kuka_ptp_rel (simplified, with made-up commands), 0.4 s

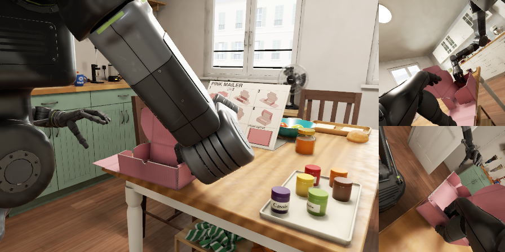R joints 30 22 -38 83 -113 76 102, 441 -88 35, 17 2 -98, -22 98 -2, 3, tips 15 34 124, 20 53 126, 4 51 125, -13 49 121, -28 49 110. L joints -8 50 -12 86 147 -63 -110, 353 257 112, 30 -71 -63, -25 58 -77, 96, tips 15 12 123, 21 -106 124, 4 -106 126, -13 -107 121, -28 -104 102. Torso joints 351. Base. Camera -186 -553 353, 78 58 -22, 60 -80 1

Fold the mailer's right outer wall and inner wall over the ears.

R: PTP_REL {A1 -0.03, A2 0.02, A3 0.01, A4 -0.14, A5 0.04, A6 -0.06, A7 -0.16}
R: GRIP(0.0)
R: SET_thumb({thumb_x -1.1, thumb_y -0.1, thumb_z 0.7})
R: SET_index({index_x -0.3, index_y -0.1, index_z -1.0})
L: PTP_REL {A1 6.45, A2 -9.28, A3 -0.43, A4 -16.19, A5 -7.23, A6 -10.69, A7 -4.59}
SET_torso({t1 0.8})
